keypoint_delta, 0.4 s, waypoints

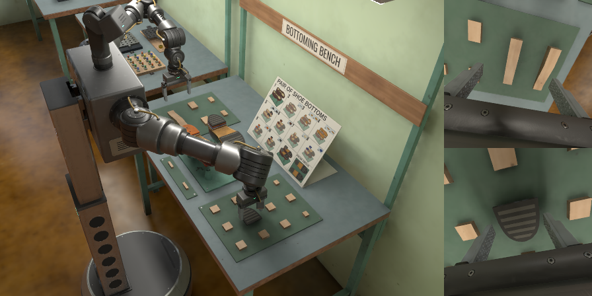R 113 1283 1091, 0 100 1, -87 1 -50, 79. L -206 1124 1664, 0 100 0, -87 0 -49, 108. Base. Camera 1315, 0 66 75, 100 0 0

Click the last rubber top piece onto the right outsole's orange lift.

R499512500 L500500500
